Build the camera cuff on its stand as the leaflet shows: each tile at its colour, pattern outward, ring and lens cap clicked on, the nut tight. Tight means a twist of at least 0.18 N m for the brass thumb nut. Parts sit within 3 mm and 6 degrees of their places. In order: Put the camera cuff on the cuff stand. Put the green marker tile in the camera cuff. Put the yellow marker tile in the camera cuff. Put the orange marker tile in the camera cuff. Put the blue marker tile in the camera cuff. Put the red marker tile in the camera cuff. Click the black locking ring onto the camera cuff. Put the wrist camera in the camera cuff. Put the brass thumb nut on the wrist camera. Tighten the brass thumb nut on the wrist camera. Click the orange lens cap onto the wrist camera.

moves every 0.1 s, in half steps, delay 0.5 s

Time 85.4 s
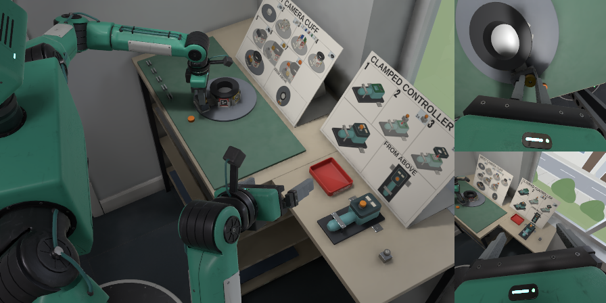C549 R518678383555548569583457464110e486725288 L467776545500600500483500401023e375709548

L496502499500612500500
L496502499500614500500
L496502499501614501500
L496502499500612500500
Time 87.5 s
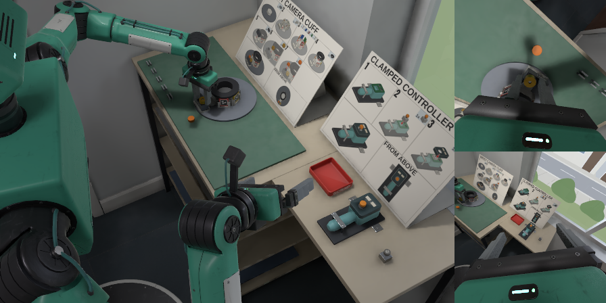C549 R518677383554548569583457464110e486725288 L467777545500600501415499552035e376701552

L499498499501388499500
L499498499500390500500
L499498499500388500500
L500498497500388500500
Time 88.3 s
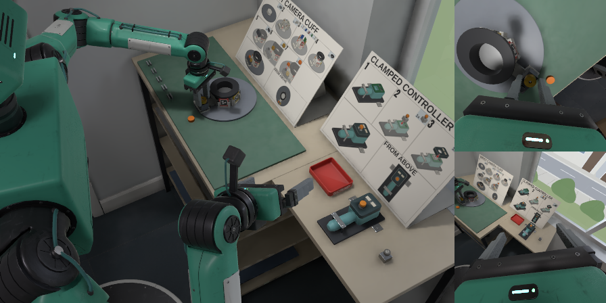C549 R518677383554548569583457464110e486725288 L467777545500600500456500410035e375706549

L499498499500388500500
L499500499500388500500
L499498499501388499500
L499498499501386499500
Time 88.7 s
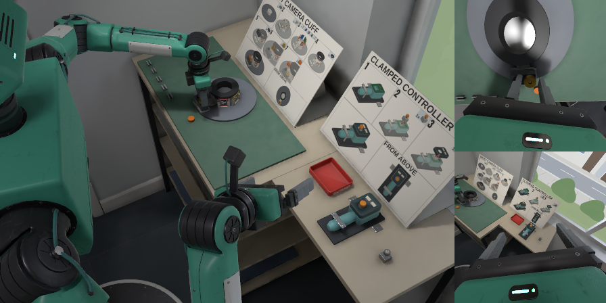C549 R518678383554548569583458464110e486725288 L467777545500600500536500407035e375711547

L499498499500388500500
L499498499500390500500
L500498497500390500500
L500496497503388500500
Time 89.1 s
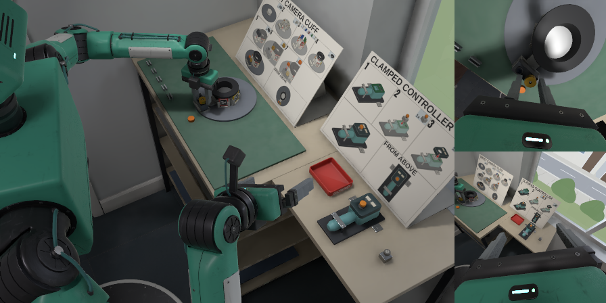C549 R518677383554548569583457464110e486725288 L467777545500600500593500464035e374718544

L499496499503396500500
L499498499500434500500
hold
hold
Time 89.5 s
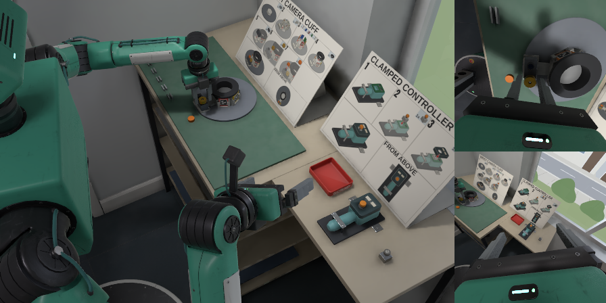C549 R518677383554548569583457464110e486725288 L467777545500600500589500545035e374726539

hold
L499498499501500499475
hold
hold
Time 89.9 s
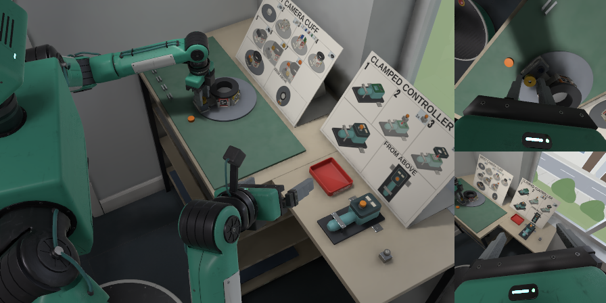C549 R518678383554548569583457464110e486725288 L467777545500600500540500592035e376735532

hold
hold
hold
L499498499500546500500
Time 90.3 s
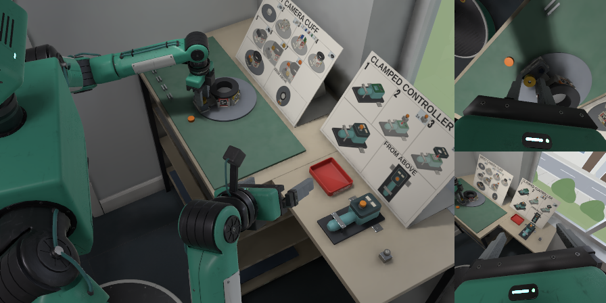C549 R518677383554548569583457464110e486725288 L467777545500600500538500592026e376735532

L499498499500594500500
L497498497500612500500e495448540
L497498497500612500500
L497498497501612501500
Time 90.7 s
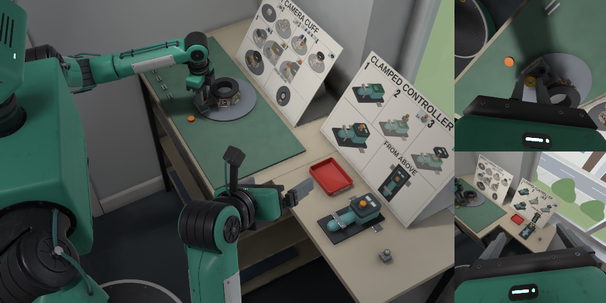C549 R518677383554548569583457464110e486725288 L467777545500600500538500592024e376735532

L499498499500612503500
L499498499499612501500
L499498499499614501500
L499498499500612500500
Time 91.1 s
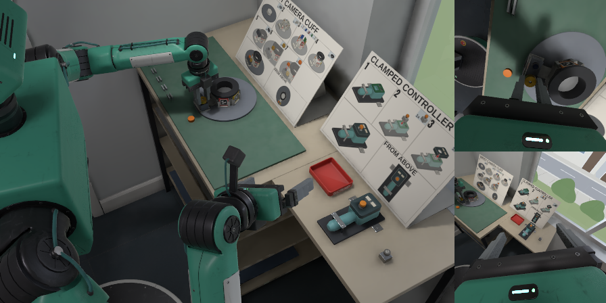C549 R518678383555548569583457464110e486725288 L467777545500600500586500551024e374728537

L499498499500614500500
L499498499500610500500
L497498497500612500500
L497498497500612500500
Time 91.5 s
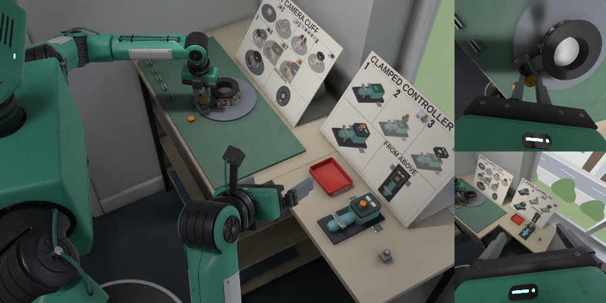C549 R518677383555548569583457464110e486725288 L467777545500600500596500471024e374719543

L497498497500612500500
L499498499500612500500
L499498499500610500500
L497498497500612500500
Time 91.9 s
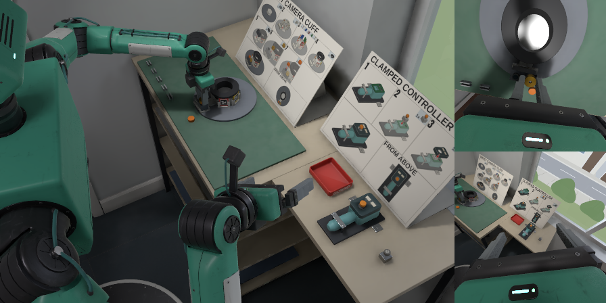C549 R518677383555548569583457464110e486725288 L467777545500600500543500410024e374712547

L497498497500614500500
L497498497500612500500
L499498499500612500500
L497498497500612500500
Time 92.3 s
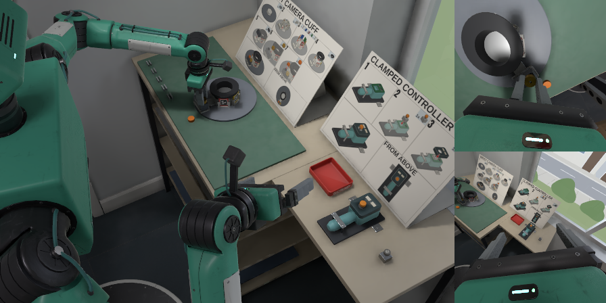C549 R518677383555548569583457464110e486725288 L467777545500600500463500407024e375707549

L497498497500612500500
L497498497500612500500
L497498497500612500500
L497498497501614501500
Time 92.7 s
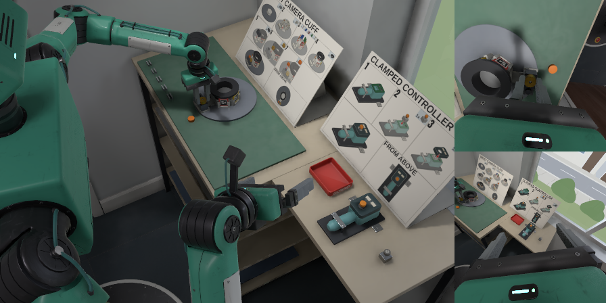C549 R518678383555548569583457464110e486725288 L467777545500600500406500465023e376704551

L497498497500604500500
L497498497500566500500
L497498497500524500512
hold
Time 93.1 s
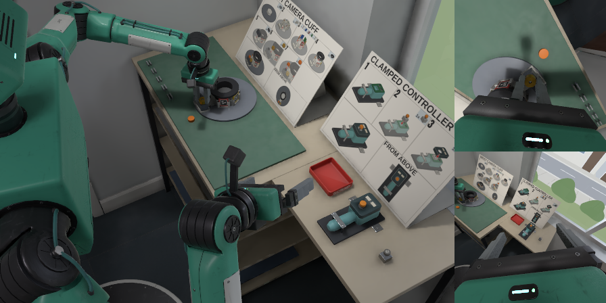C549 R518678383554548569583457464110e486725288 L467777545500600500411500546023e376701551

hold
hold
L497500500500492500500
L497500500500454500500
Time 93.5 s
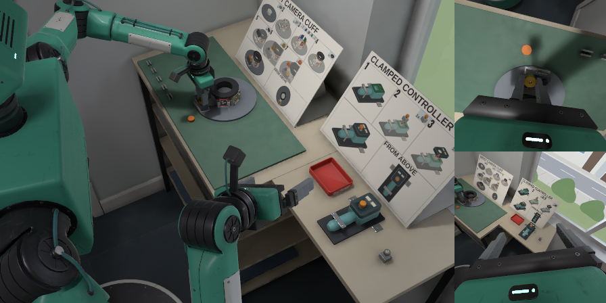C549 R518678383554548569583457464110e486725288 L467777545500600500453500588023e377699552

L497500500501412501500
L499500499500392500500
L500500497500386500500
L497498497500386500500
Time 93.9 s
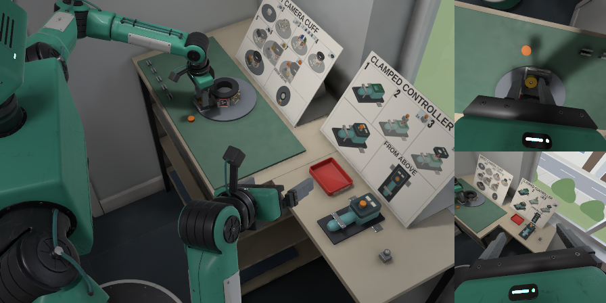C549 R518677383555548569583457464110e486725288 L467777545500600500453500588035e377699552

L499496499500386500500
L499496499500388500500
L499498499500390500500
L500498497501388499500
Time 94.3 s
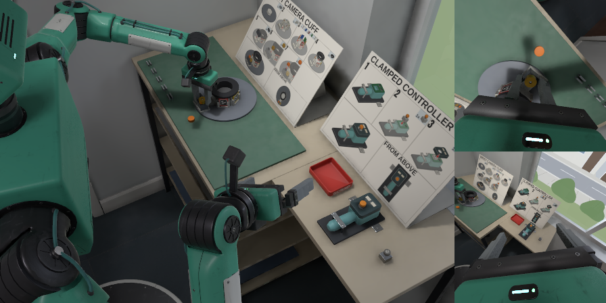C549 R518678383554548569583457464110e486725288 L467777545500600500410500544035e376701552

L499498499501386501500
L499496499500388500500
L499498499500390500500
L497498497500388500500
